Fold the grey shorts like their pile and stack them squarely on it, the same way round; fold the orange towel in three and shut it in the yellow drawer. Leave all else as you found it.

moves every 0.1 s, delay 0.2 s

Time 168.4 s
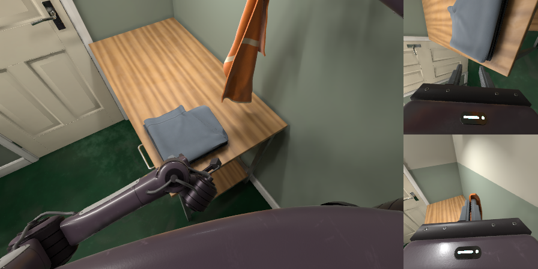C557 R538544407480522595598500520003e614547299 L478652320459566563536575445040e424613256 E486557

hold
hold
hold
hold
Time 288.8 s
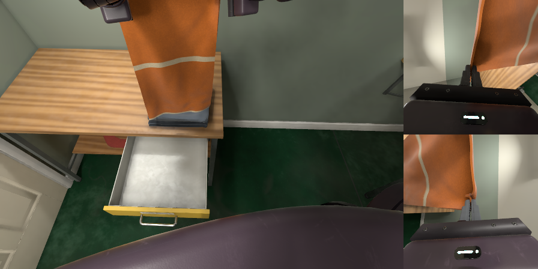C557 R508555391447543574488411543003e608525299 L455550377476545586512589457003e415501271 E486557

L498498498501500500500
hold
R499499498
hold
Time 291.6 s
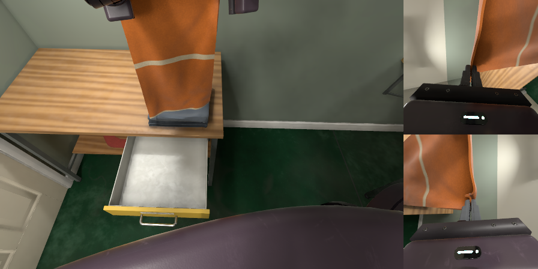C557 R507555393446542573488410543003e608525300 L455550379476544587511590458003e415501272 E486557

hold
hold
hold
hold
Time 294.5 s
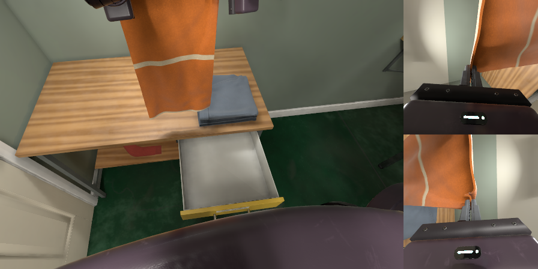C557 R507555393446542573488410543003e609525300 L455550379476543587511590458003e416501272 E486557

R501499499500500501500 B512555485
B511550486
B509544487
B508539489
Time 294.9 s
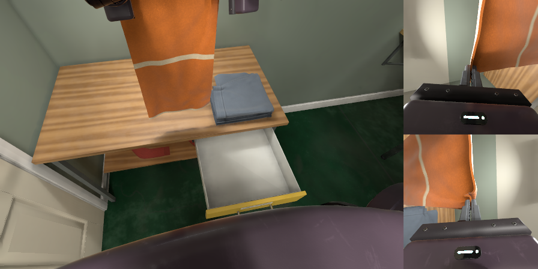C557 R507555393445542573488410543003e609525300 L455550379476543587511590458003e416501272 E486557

R503499498 B507532491
B505526492
B504519494
B503512496
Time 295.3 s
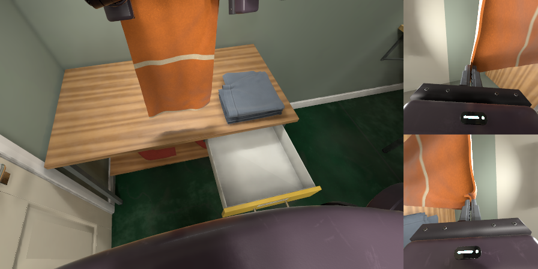C557 R508555393445542573489410543003e610525300 L455550379476543587511590458003e417501272 E486557

B501505499
B503502500
B510502500
B519504500
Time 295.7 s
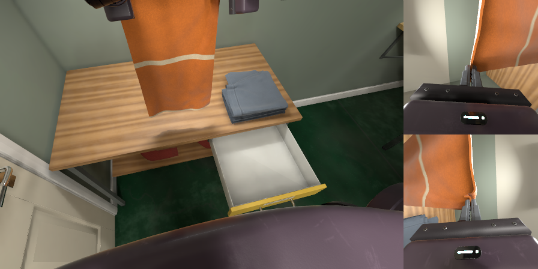C557 R508555393445542573489410543003e610525300 L455550379476543587511590458003e417501272 E486557

B526506500
B532508500
B537509501
B541510501
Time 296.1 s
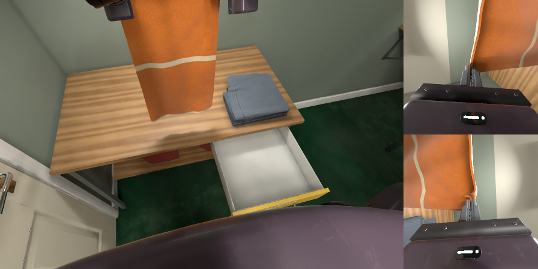C557 R507555394445541573489410543003e607525302 L454550380476543587511590458003e414502274 E486557

B543510500
B543510500
B541509500
B538508500
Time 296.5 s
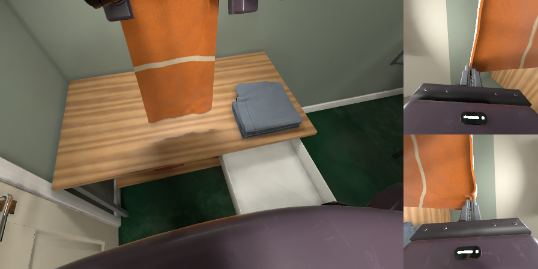C557 R507555393445542573489410543003e609525300 L455550379476544587511590458003e416501272 E486557

B534508500
B529507501
B523505500
B515503500
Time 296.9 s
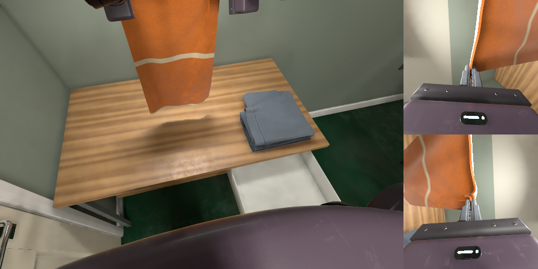C557 R508555393445542573489410543003e608525301 L455550379476544587511590458003e415501273 E486557

B507502500
hold
hold
hold
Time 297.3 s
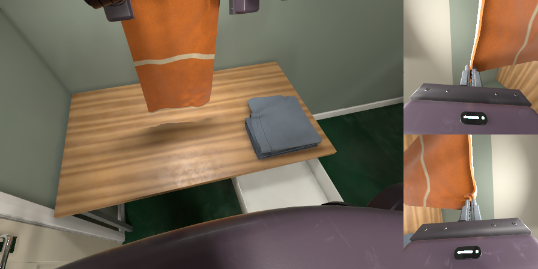C557 R508555392445542573489410543003e610525298 L455550378476544587511590458003e416501270 E486557

hold
hold
hold
hold
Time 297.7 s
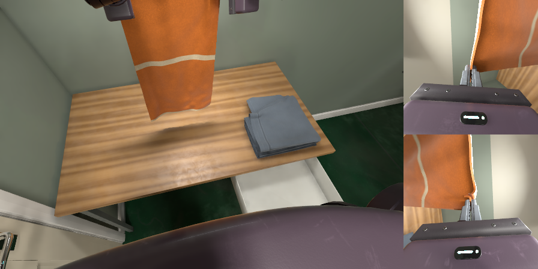C557 R507554393445541573489410542003e608526301 L455549379476543587511590458003e415501273 E486557

hold
R500498497
L499499498
hold
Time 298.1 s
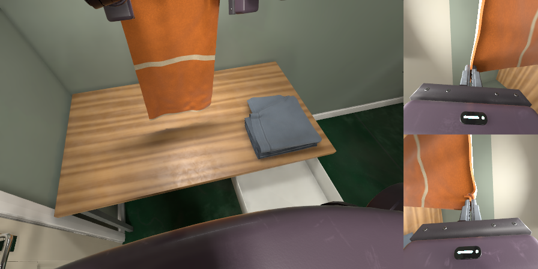C557 R507555393445542573489410543003e609525300 L455550379476544587511590458003e416501272 E486557

hold
hold
hold
hold
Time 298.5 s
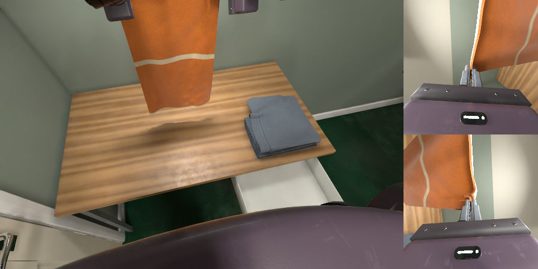C557 R507555393445541573489410543003e608525300 L455550379476543587511590458003e415501272 E486557

hold
hold
R499499498
hold
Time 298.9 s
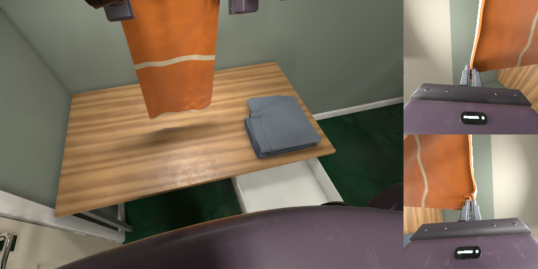C557 R507555393445541573489410543003e608525300 L455550379476543587511590458003e415501272 E486557

hold
hold
hold
hold
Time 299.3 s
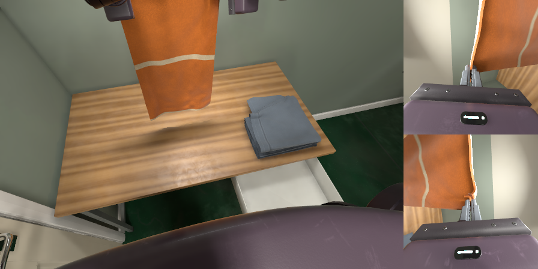C557 R507555393445541573489410543003e609525300 L455550379476543587511590458003e415501272 E486557

hold
hold
hold
hold
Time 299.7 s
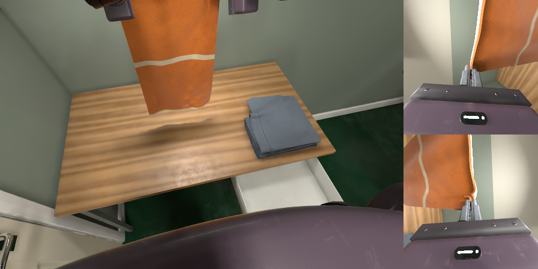C557 R507555393445541573489410543003e608525300 L455550379476543587511590458003e415501272 E486557

hold
hold
hold
hold
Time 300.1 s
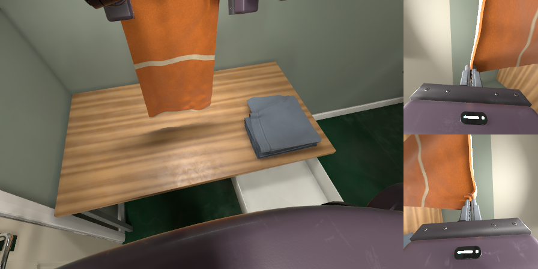C557 R507555393445541573489410543003e608525300 L455550379476543587511590458003e415501272 E486557

hold
hold
hold
hold
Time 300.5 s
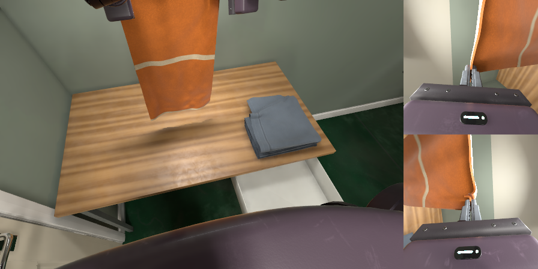C557 R507555393445541573489410543003e608525300 L455550379476543587511590458003e415501272 E486557

hold
hold
hold
hold
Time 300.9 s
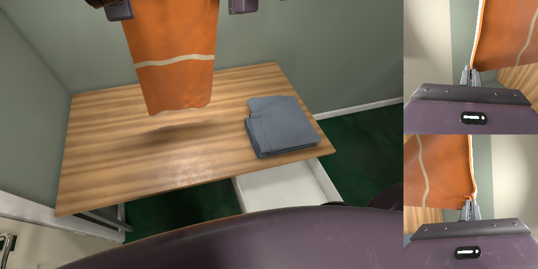C557 R507555393445541573489410543003e608525300 L455550379476543587511590458003e415501272 E486557

hold
hold
hold
hold
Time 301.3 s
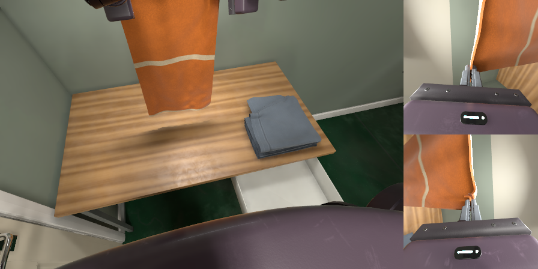C557 R507555393445541573489410543003e608525300 L455550379476543587511590458003e415501272 E486557

hold
hold
hold
hold
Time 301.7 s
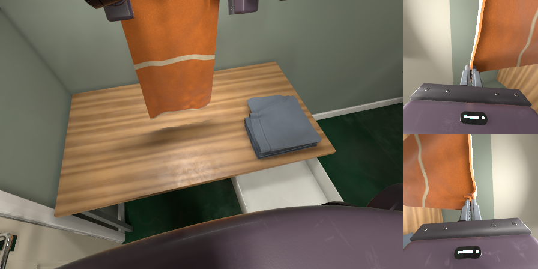C557 R507555393445541573489410543003e608525300 L455550379476543587511590458003e415501272 E486557

hold
R498500502 L498500501
R494503519501500500500 L494501519501500500500
R490506537502499501500 L490503538502500501500
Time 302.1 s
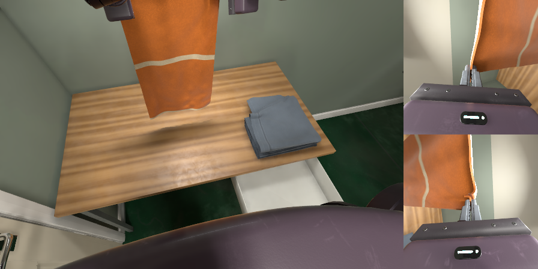C557 R507555393445541573489410543003e608525300 L455550379476543587511590458003e415501272 E486557

R488509545503499501500 L487506546503501501500e511515518
R488510544503499501500e472501523 L488506546503501500500e512515517
R489508539503499502500e472502522 L489504540503501501500e513516518
R491506535503499502500 L490503535504501501500e514517518
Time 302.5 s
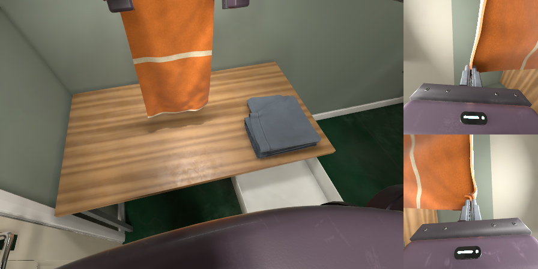C557 R504558407444539573489409541003e601525308 L451552394476541588510591460003e418506278 E486557

R492506532504500501500 L492503532504501501500
R492507530504500501500 L491504531503501501500
R492509529503499502500 L492506530503501500500
R492509527503499502500 L492507528504500500500
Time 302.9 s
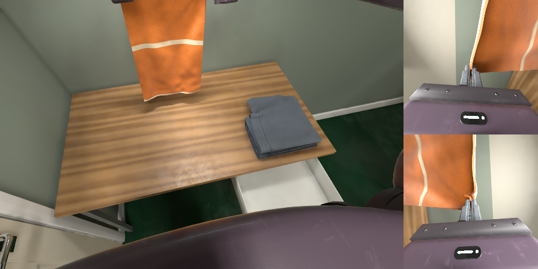C557 R500561422442536573490408538003e590527315 L447554409476538589509592463003e424512284 E486557

R493509524503499501500 L493506524504500501500
R494508520503500501500 L494506520503501501500
R495508516503500501500 L495506516503501501500
R495508513503499501500 L495506513504501501500
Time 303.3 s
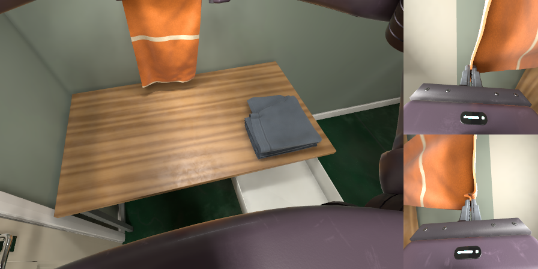C557 R496566437440531574491406533003e579533321 L444558424476534591508594467003e430521290 E486557

R496508510503499501500 L496506511
R497508508503499501500 L496507508503500500500
R498509505503499501500 L498508504503500500500
R498509501503499501500 L498508501503500501500
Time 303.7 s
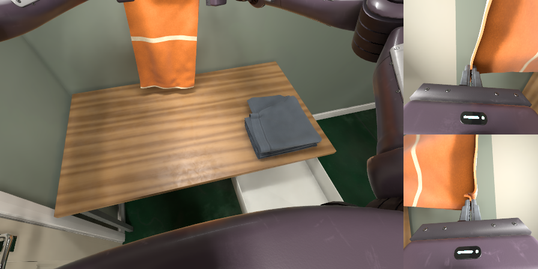C557 R494571444439528574492405529003e572539324 L442561432477530593507595471003e435529294 E486557

R500508498502500501500 L498507498
R500508496 L499508495
R500508494 L500509493
R500509493 L499510492
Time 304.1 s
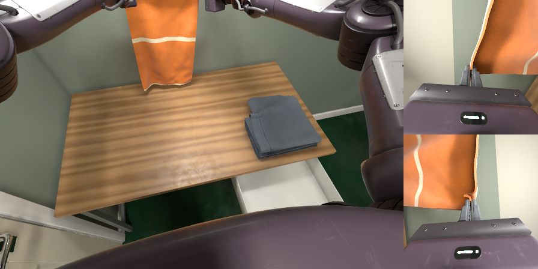C557 R493575446437524574493404526003e570543325 L441565434477527593506596474003e436533295 E486557

R501511493e495505501 L499511492
R501512493 L500512492
R500512491499499500500 L501513490
R502516488498499500500 L501515487499500499500
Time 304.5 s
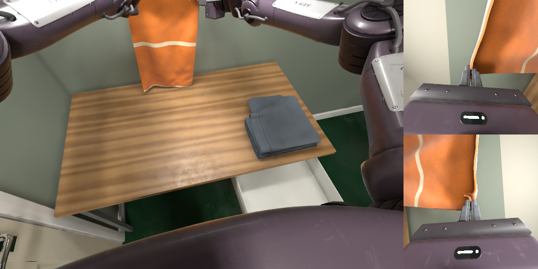C557 R494580445437524574494404526003e571545325 L442570432477527594506596474003e434534295 E486557

R503517484498500500500 L502517483497500499500
R503518481498500500500 L503519480
R504520478497499499500 L503521477498500500500
R505522476497499499500 L504523475497500499500
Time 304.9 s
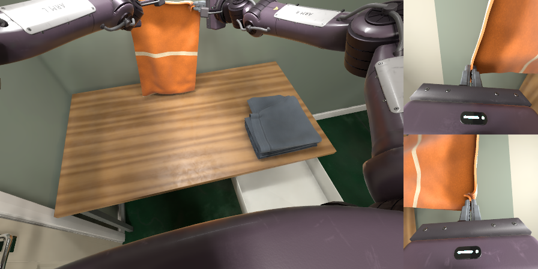C557 R495587440437526573493404528003e574546324 L443577428477529593507596472003e430533294 E486557

R505523474498499500500 L505523473497500499500
R505525472498499500500 L505525471498500499500
R506526470497499500500e511504496 L505526469498500499500
R506525469497499500500 L506526468497500500500
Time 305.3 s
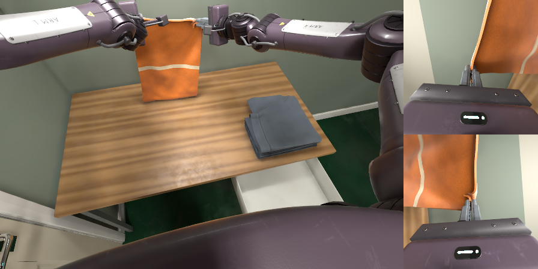C557 R497597431436529571492406532003e582548322 L445587418478533592508594468003e423533292 E486557

R506525469498499499500 L506527467497500500500e494504498
R506527468498500499500 L507528466497500499500e495506499
R506526468498500500500 L507527466e495507499
R507526469497499500500 L506527467498500500500
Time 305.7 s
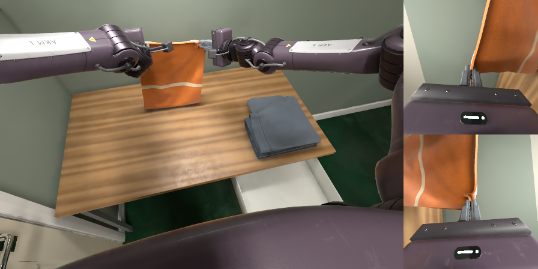C557 R500610418436533569491407536003e589550319 L448600404478536591509593465003e418534290 E486557

R506526470497499500500e511516492 L506527467497500500500
R505526470497499499500e509515493 L506527468497500499500
R506525471498499499500e506510495 L506526470497500499500
R506523473498499500500 L505525471
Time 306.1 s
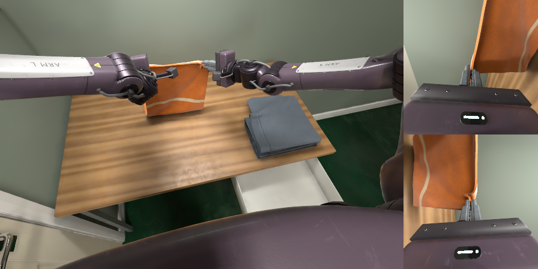C557 R503622405435536567491409539003e596554315 L452612390479540589509592461003e415536290 E486557

R505524474498499500500 L505525472498499500500
R505522476498499500500 L506525473497499499500
R505523475498500500500e504516494 L506525473497500499500
R504524475498500500500e504515494 L505525473
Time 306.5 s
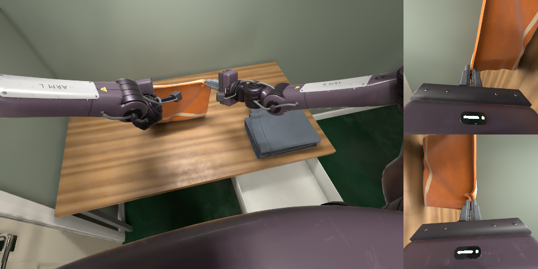C557 R506633393435538565489410542003e599558313 L455624378479543588510590458003e413542290 E486557

R505524475498499500500 L505526473498500500500e506513503
R505524475498499500500 L505526473498500500500
R505524476498499500500 L506526473498500499500
R504524476498499500500 L505526473498500499500
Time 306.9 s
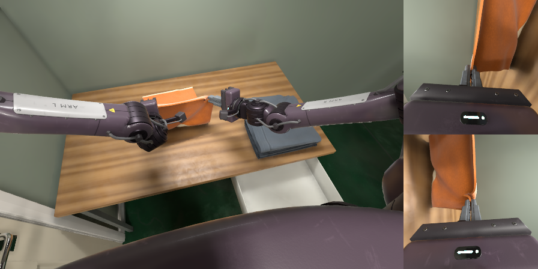C557 R508642384434540564489411545003e602563310 L457634368479546586511589456003e413548290 E486557

R504523476498499500500e501516494 L504525473498500500500
R504522476498500500500e503515492 L505524474498500500500
R505521477498500500500 L505524474498500499500
R505520478498499500500 L505524475498500499500
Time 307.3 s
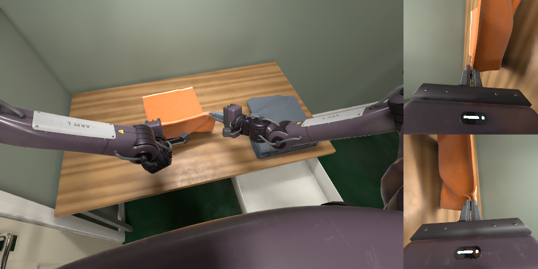C557 R511655373433542561489413548003e603569307 L460647355479549585512587453003e415555291 E486557

R504520478498499499500 L505523476498500499500
R504518478498499499500 L504522476498500500500
R504516479498499500500 L504520477498500500500
R504515481498500500500 L504519478498500499500
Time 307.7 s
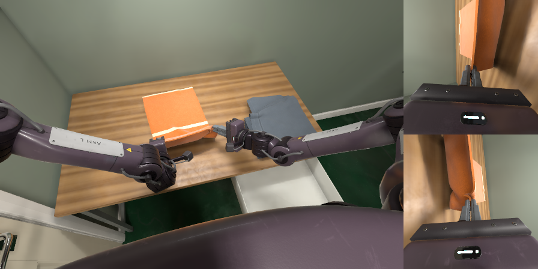C557 R513665363433544559488414550003e603574305 L463658344480552583513586450003e417562291 E486557

R503514482498500500500 L504518479498500499500
R503513482498499500500 L504517479498500500500
R503511482e502509493 L504516480498500500500
R503510483499499500500 L504515481
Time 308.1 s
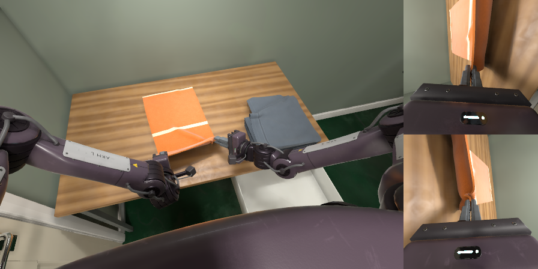C557 R515671356432546557487416553003e603577304 L465666336480554582513584448003e420569291 E486557

R504510483498499501500 L503514481499500499500
R503510484498499501500 L503514482
R502509485499499500500 L503514483498500500500e511510499
R502508486499498500500 L503513483498500500500e510510499
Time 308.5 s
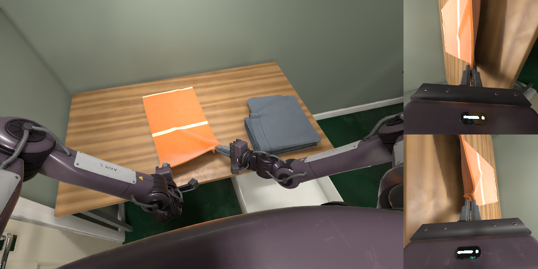C557 R517676349431547555487417554003e604580301 L467673328480555581513583446003e422575290 E486557

R503507486 L503512484e507510498
R503506487499499500500 L502511485499500500500
R501503491 L501506490
R500501496499500500500
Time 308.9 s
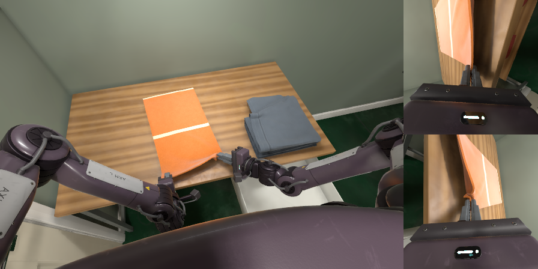C557 R519681342430548553486418556003e604582299 L469681320480557580513582444003e426580289 E486557

hold
hold
hold
hold
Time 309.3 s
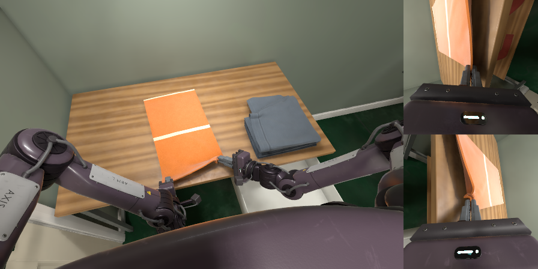C557 R519682340429548552486419557003e604583299 L469682318481558579513582444003e427581289 E486557

hold
R499499499500500500510 L499499499500500499510
R499499499500500500505 L499499499500500499505
R500499499500500500508 L500499499500500500508
hold
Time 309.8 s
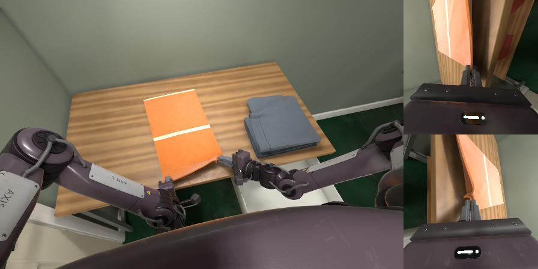C557 R519682340429548552486419557003e604583299 L469682318481558579514582444003e427581289 E486557

hold
R499498499
hold
R499499499
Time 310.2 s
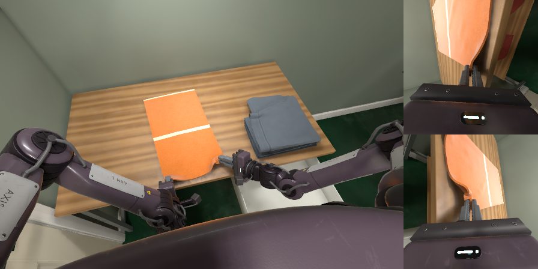C557 R519682340429548552486419557006e604583299 L469682318481558579514582444011e427581289 E486557

R499500499501500500506 L499499499500500500505
hold
R499499499500500500506 L500499499500500500506
hold
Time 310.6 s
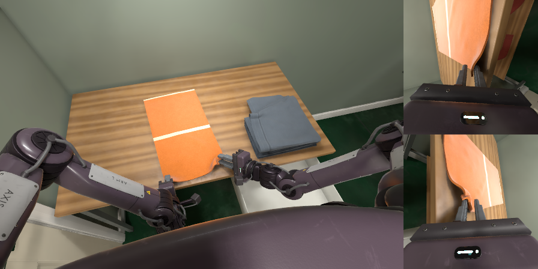C557 R519682340429548552486419556016e604583299 L469682318481558579514582444016e427581289 E486557

hold
R500499498
R501499498
R502499497
R502499496500500500503
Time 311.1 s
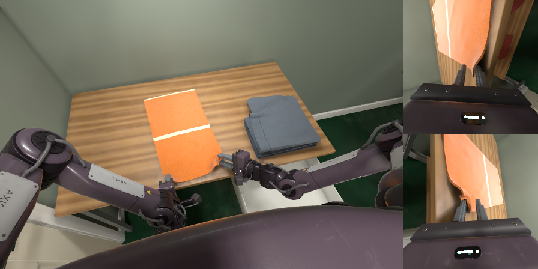C557 R519682340429548552486419556022e604583299 L469682318481558579514581444022e427581289 E486557

R503499495 L499499497
R505498494 L500499495
R507498492 L501499492
R509497489500500500504 L502498490
